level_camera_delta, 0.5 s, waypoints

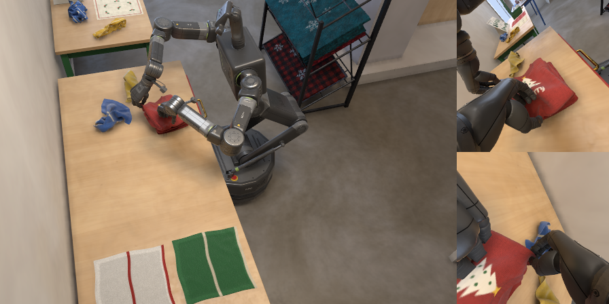R -342 1491 1464, 1 96 27, -78 17 -60, 0, tips 13 48 121, 20 59 126, 4 57 125, -13 51 122, -27 52 110. L -196 1506 1389, 0 100 1, 47 1 -88, 37, tips 15 -21 124, 21 -73 125, 4 -73 125, -12 -73 121, -28 -75 110. Base. Camera 2383, 5 78 62, 100 -6 0

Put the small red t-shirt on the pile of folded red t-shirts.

R500500500t506526485i500477490m501490495r500500500l500500500 L610422398500464500501t500501500i500500500m500498500r500499500l500499500 B500500500
